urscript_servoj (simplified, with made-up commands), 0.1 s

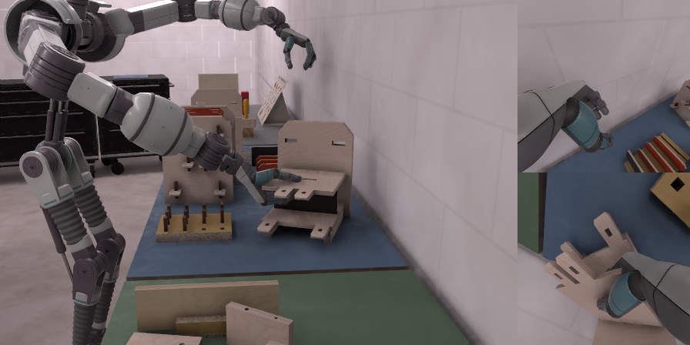R joints 85 60 -104 85 10 -11 -98, 860 -422 138, 97 24 7, 6 5 -100, 7, tips 21 44 153, 33 70 154, 8 71 154. L joints 129 60 -122 85 117 -38 22, 812 355 416, -1 -47 -88, -100 2 -1, 42, tips 21 -27 153, 34 -89 154, 9 -89 154. Torso joints 542. Base. Camera 960 -1846 565, -14 95 -26, 99 14 -1
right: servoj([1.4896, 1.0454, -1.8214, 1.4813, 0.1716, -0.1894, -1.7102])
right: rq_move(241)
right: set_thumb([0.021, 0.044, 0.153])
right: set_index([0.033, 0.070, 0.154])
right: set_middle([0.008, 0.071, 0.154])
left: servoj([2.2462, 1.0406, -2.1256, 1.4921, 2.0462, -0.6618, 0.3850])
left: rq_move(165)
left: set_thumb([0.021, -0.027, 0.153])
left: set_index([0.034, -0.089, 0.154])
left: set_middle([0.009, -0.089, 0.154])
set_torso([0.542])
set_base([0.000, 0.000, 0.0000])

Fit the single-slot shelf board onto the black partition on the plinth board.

right: servoj([1.4832, 1.0464, -1.8161, 1.4839, 0.1668, -0.1916, -1.7084])
right: rq_move(255)
right: set_thumb([0.023, 0.063, 0.147])
right: set_index([0.032, 0.061, 0.151])
right: set_middle([0.008, 0.060, 0.150])
left: servoj([2.2457, 1.0420, -2.1256, 1.4930, 2.0464, -0.6616, 0.3842])
left: set_middle([0.010, -0.089, 0.155])
set_base([0.000, 0.000, 0.0001])
